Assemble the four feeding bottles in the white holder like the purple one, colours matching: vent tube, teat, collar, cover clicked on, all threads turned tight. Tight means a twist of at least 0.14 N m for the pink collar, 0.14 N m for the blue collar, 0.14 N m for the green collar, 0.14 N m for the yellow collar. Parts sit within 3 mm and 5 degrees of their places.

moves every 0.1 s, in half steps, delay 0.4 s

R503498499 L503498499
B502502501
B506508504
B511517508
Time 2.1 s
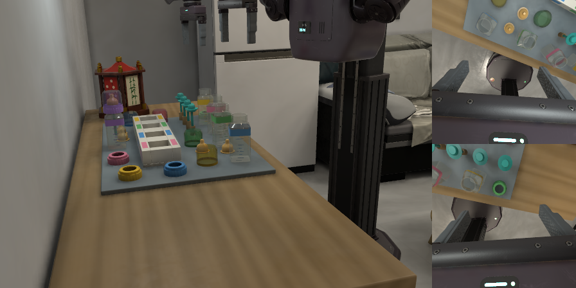C517 R482527629500600500447500585110e525444690 L515519525500600500447500585110e591442515

B516526512
B521534515
B526541518
B529546521
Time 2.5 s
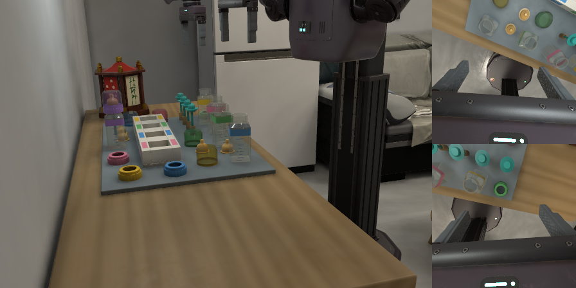C517 R481528622500600500446501584110e523444685 L516519519500600499446501584110e591442510

B532550524
B533553525
B535555525
B535556526
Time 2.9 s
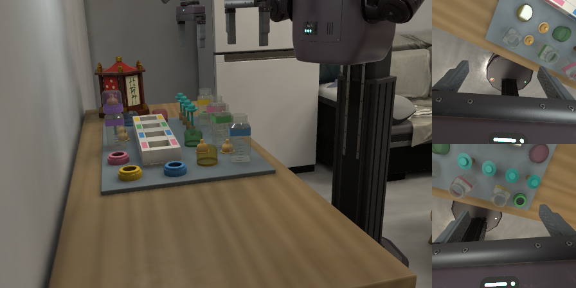C517 R481527591500600500441500581110e520444659 L522519490500600500441500581110e597442489

B535556526
L504500501 B534555525
B532551523
B530546522
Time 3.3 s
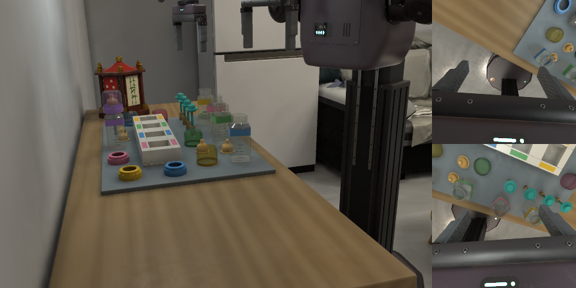C517 R483527557500600500436500576110e517444624 L531519460500600500436500576110e607442460

B526541519
B522535516
B517527513
B513519509
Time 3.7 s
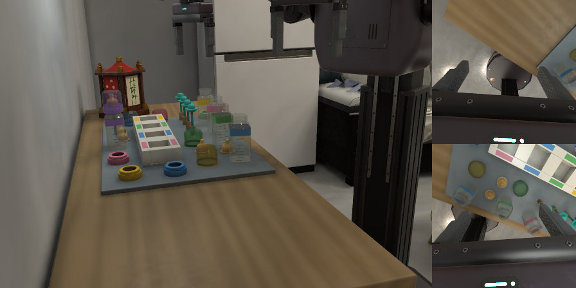C517 R488527517500600501430500571110e516444590 L544520424500600500430500571110e619442433

B507511505
hold
hold
hold
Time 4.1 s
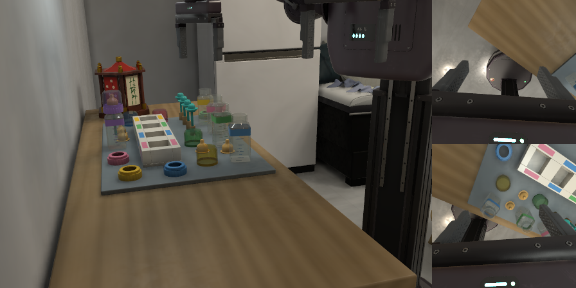C517 R492527500500600501427500569110e517444572 L551520409500600500427500569110e626442419

hold
hold
hold
hold
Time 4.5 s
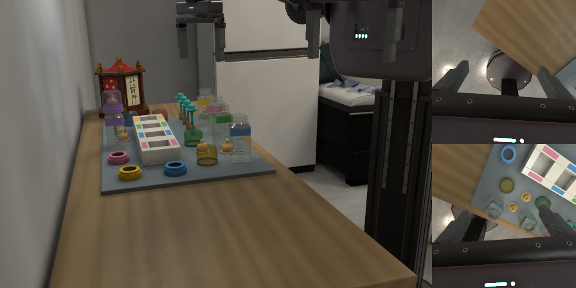C517 R492527500500600500427500568110e517444571 L551519409500600500427500568110e627442418

hold
hold
hold
R503498499 L503500499
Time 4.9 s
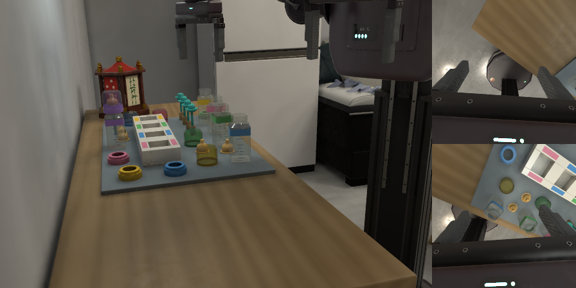C517 R492527499500600500427500568110e517444570 L551520408500600500427500568110e627442418

R503496499e502502494 L503506499e494508501
Re506508494 L503516499e494518501
Re509514494 L504524501e496526499
Re510518492 L504528501e496532499
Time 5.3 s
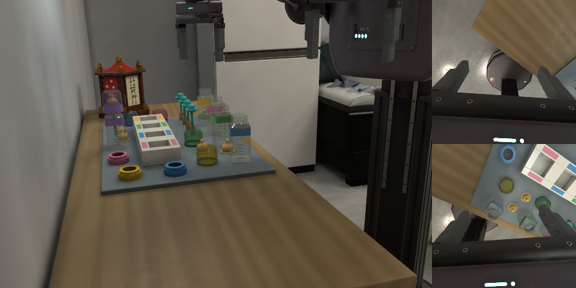C517 R492527500500600500427500568110e517444570 L551520409500600500427500568110e627442418

Re513520492 L504532501e494536501
Re514522490 L503534499e494538501
Re514522490 L502532501e494536501
Re511518491 L503530502e494534501
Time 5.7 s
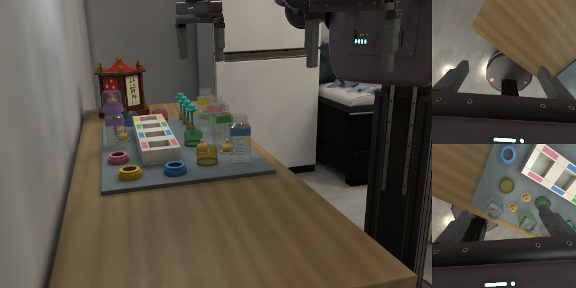C517 R492527500500600500427500568110e519447570 L551526409500600500427500568110e627447418

R503500499e509514489 L504526501e496528499
Re507510490 L503518499e496520499
L503510499e494512501
hold
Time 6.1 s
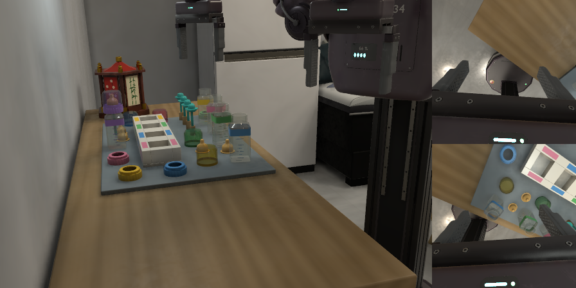C517 R492527499500600500427500568110e523452569 L551533409500600500427500568110e626455418

hold
hold
hold
R512516503500492500462
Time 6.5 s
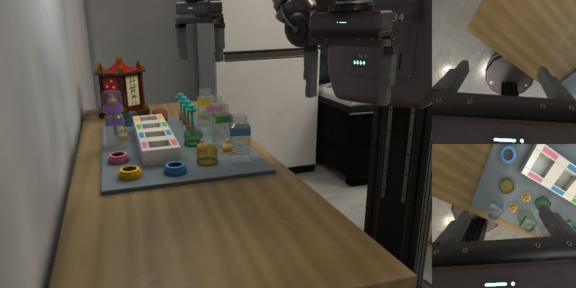C517 R492527499500600500427500568110e524454569 L551535409500600500427500568110e626458418

R522536507500482500500
R534552513499466502500
R548560518499452502500
R559566520500444500500
R563568521500440500500
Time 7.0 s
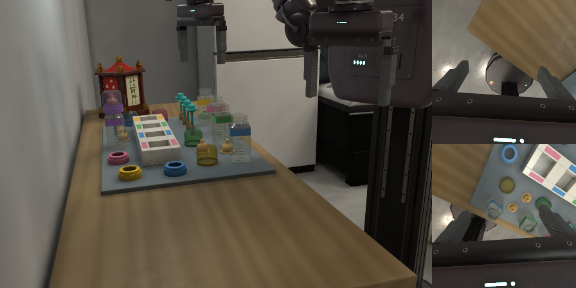C517 R494531500500600500423500563110e523455571 L551535408500600500427500568110e626458418

R562566520500442500500
R555562518500448500500
R540554515500462500500
R525542509500478500500
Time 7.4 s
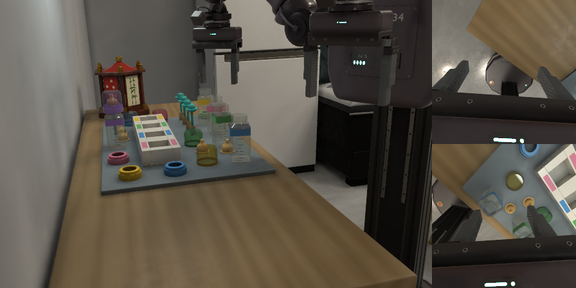C517 R505546504500600500404500527072e520461578 L551535409500600500427500568110e626458418

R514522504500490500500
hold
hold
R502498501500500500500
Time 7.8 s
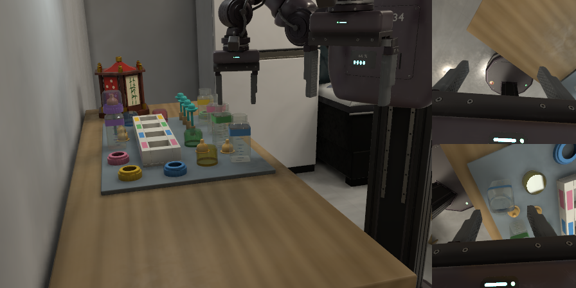C517 R514559507500600500400500497072e517466580 L551535409500600500427500568110e626458418

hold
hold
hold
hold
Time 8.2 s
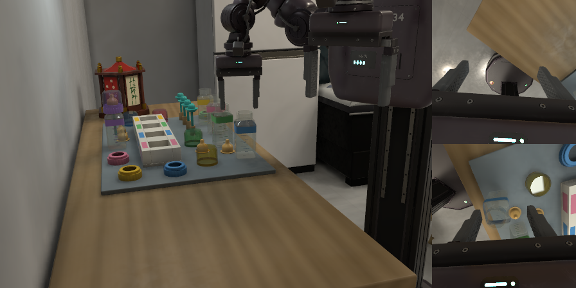C517 R514559508500600500400500496072e517466580 L551535409500600500427500568110e626458418

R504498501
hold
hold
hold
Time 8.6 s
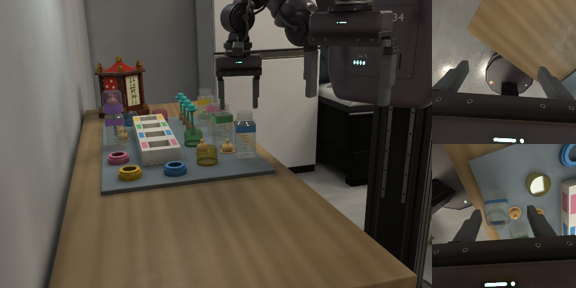C517 R514559508500600500400500496072e517466580 L551535409500600500427500568110e626458418

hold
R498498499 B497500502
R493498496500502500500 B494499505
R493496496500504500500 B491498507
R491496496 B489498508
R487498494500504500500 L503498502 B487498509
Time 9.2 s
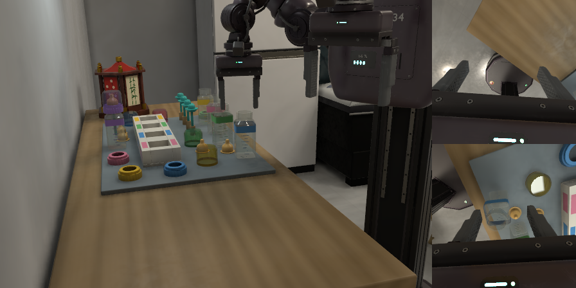C517 R514559507500600500400500496072e517466580 L551535409500600500427500568110e627458418

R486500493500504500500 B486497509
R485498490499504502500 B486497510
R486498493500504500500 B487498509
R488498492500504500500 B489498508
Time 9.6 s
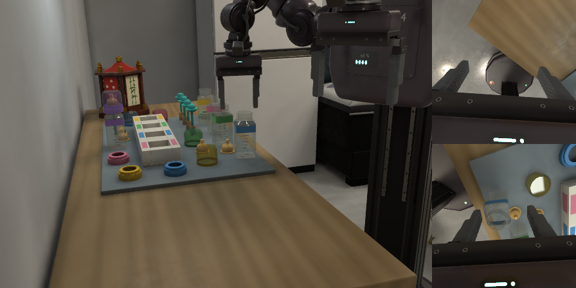C517 R514559507500600500400500496072e518465579 L557535411500600500425500566110e632458423

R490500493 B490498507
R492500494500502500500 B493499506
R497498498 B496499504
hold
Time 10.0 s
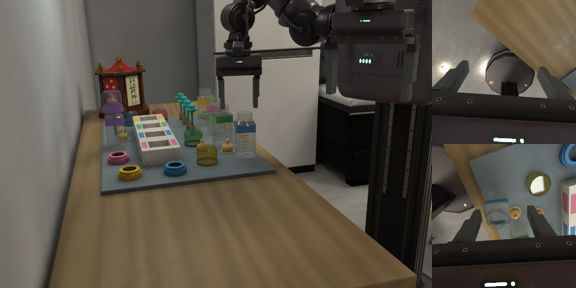C517 R514559508500600500400500496072e518464579 L563535415500600500423500564110e638458428

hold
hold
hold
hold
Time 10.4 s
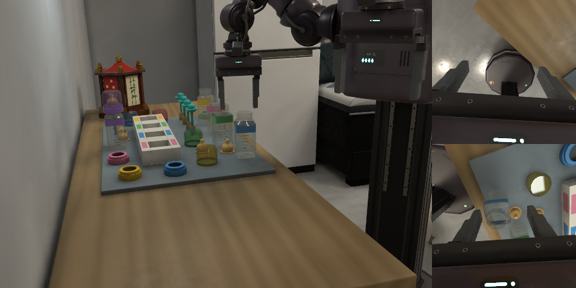C517 R514559507500600500400500496072e518464579 L565535416500600500423500563110e640458430

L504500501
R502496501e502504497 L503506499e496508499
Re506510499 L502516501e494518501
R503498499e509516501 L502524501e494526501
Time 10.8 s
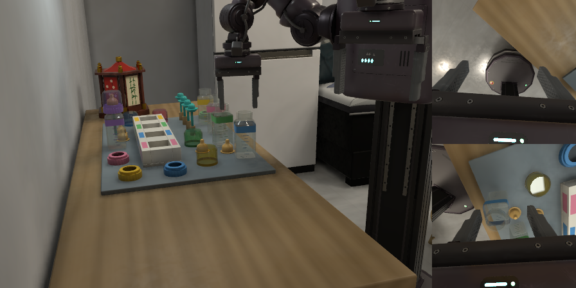C517 R514559507500600500400500496072e518464579 L565535416500600500423500563110e640458430

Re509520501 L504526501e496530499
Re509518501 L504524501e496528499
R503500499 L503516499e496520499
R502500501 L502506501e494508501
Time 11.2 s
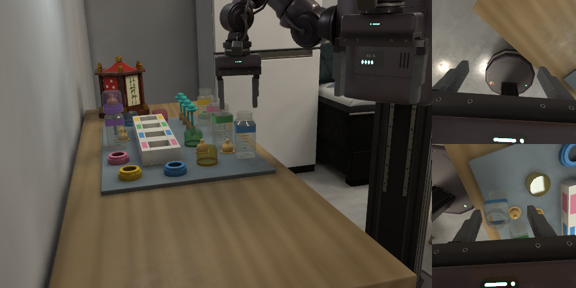C517 R514559507500600500400500496072e520466580 L565538416500600500423500563110e640461430

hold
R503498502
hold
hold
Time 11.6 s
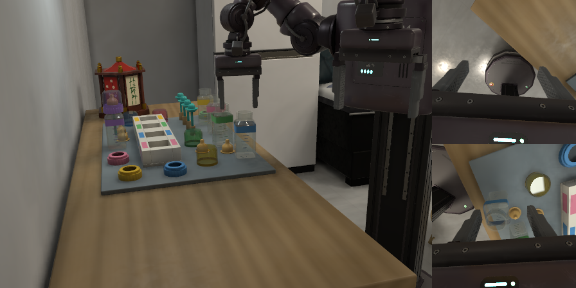C517 R514559507500600500400500496072e521470581 L565542416500600500423500563110e640465430

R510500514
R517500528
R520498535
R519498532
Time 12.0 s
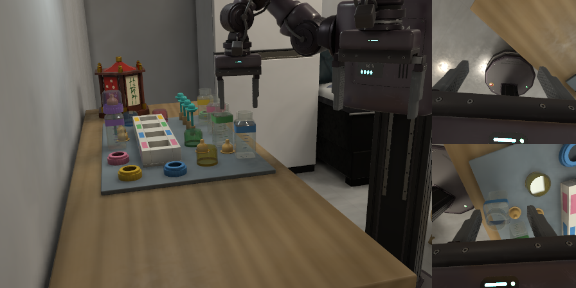C517 R514559507500600500400500496072e521469581 L565542416500600500423500563110e640465430

R514500519
R506500506
hold
hold
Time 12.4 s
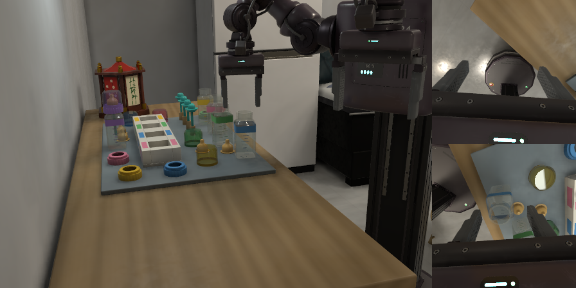C517 R518559514500600500400500496072e522473588 L565542416500600500423500563110e640465430

R503510499499496502500
R503526499499494502500
R504546501
R503562499
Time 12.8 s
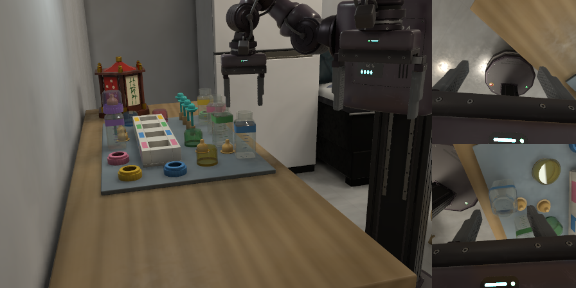C517 R518559515500600500400500496072e522474589 L565542416500600500423500563110e640465430

R502560501
R502546501
R504530501
R504518501
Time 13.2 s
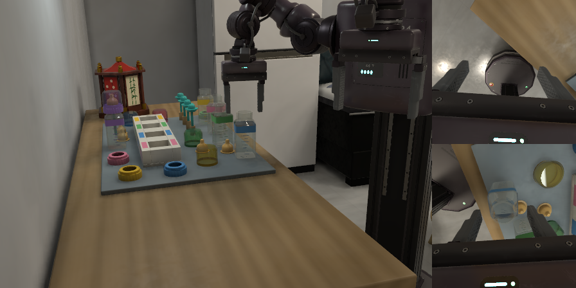C517 R518569514500600500400500493072e519476586 L565542416500600500423500563110e640465430

R502510501
R502502501
hold
hold
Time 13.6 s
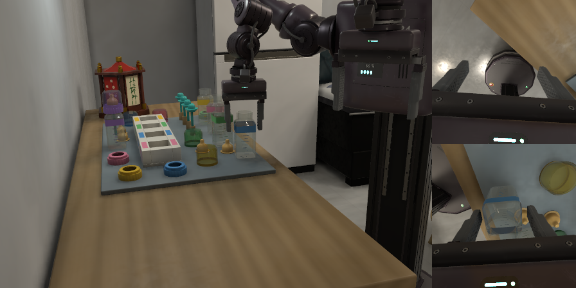C517 R518577514500600500400500493072e515478584 L565542416500600500423500563110e640465430

R503498499502500501478
hold
R502498501500500500500
hold
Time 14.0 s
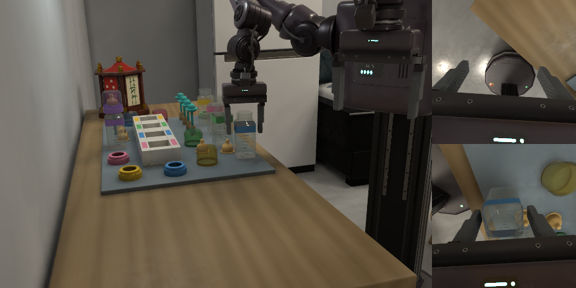C517 R518577514500600500400500493072e515478584 L565542416500600500423500563110e640465430

hold
R503498499500500500494
R503494499
R502468501
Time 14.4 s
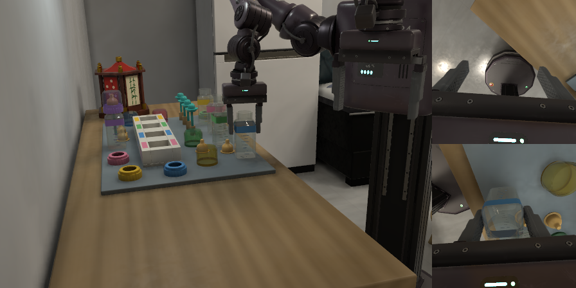C517 R518577514500600500400500493054e515478583 L565542416500600500423500563110e640465430

R502442501
R494440506500498500500
R478452512 L504498501
R453464519500496500500e520490513
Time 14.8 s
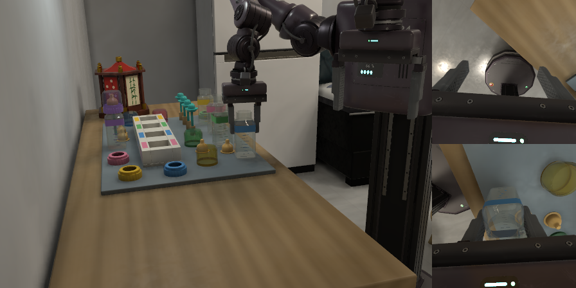C517 R518573514500600500400500493053e516477584 L565542416500600500423500563110e640465430

R433474525502494501500e530474506
R418482532502494501500e526474501
R413486533500492500500e512484496
R412490535499492502500
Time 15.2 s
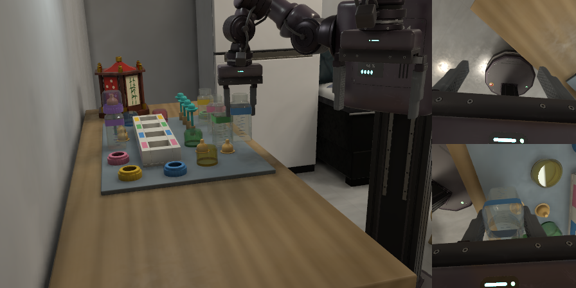C517 R512564517500600500400500491053e521476589 L565542416500600500423500563110e640465430

R412496535501492503500
R412500535501494503500
R412502535502494501500
R412504535502492501500
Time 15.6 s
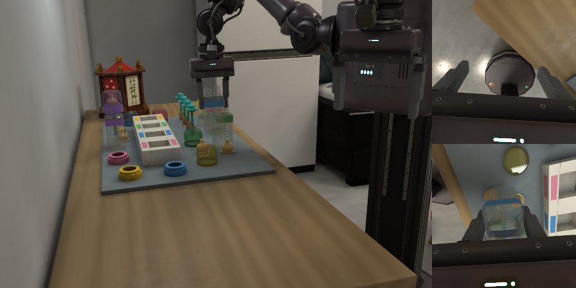C517 R493561524501600500401501486053e525472590 L565542416500600500423500563110e640465430

R413504533501492503500
R418506532501494503500
R428506529500494500500
R448504520500494500500
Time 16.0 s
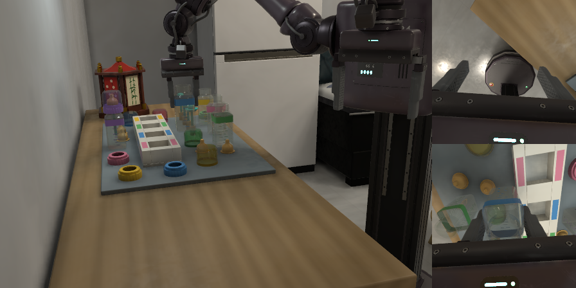C517 R473562531501600500402501480053e522471585 L565542416500600500423500563110e640465430

R469502513
R488498507
R499498502
hold
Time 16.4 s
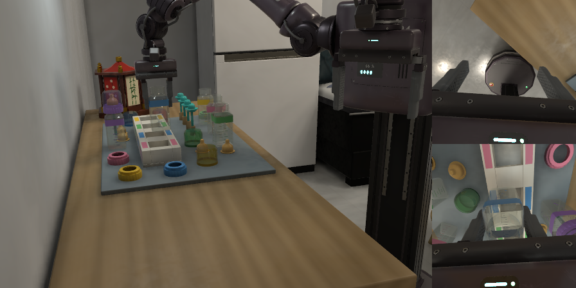C517 R457563537501600500403501475053e518472579 L565542416500600500423500563110e640465430

hold
R504514501
R506528499499500502500
R504534501
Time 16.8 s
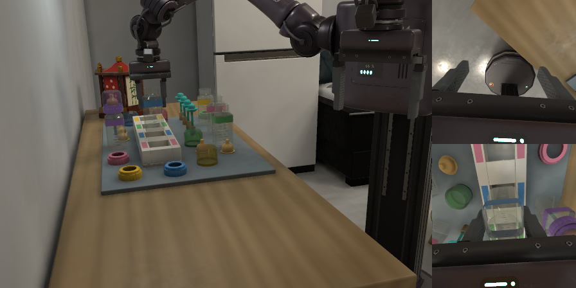C517 R455564538500600500403500475053e517472578 L565542416500600500423500563110e640465430

R502532501
R504530501
R504526501
R503516499
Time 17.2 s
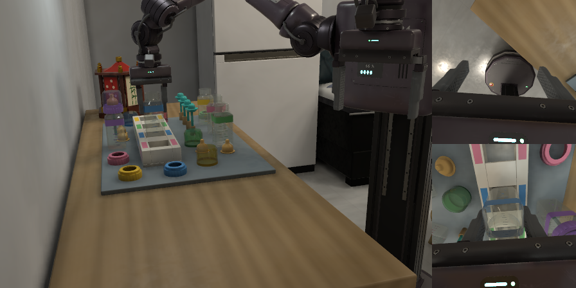C517 R455569538500600500403500475053e515475579 L565542416500600500423500563110e640465430

R503508499
hold
R503500502
hold
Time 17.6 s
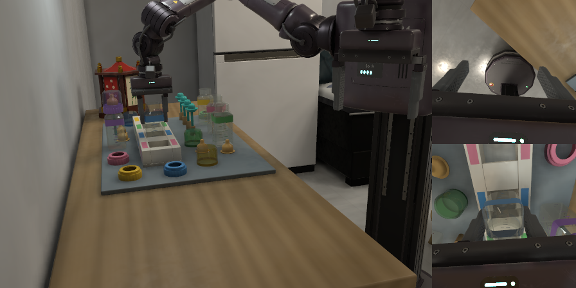C517 R455575538500600500403500475053e514478580 L565542416500600500423500563110e640465430

hold
R503500502500500500518
hold
hold
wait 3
